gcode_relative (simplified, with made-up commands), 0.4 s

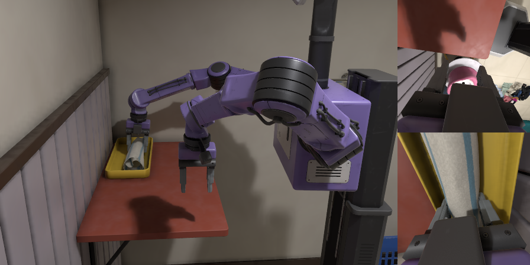R 650 -382 817, 8 1 -100, 99 11 9, 57. L 382 140 911, 1 -9 -100, -100 -8 0, 60. Base. Camera 351 1021 1356, 3 -95 -31, -100 -3 1

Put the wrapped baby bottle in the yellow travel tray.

T1 G91 G1 X0.3 Y-0.3 Z-2.6 A0.0 B0.0 C0.0 S80.8
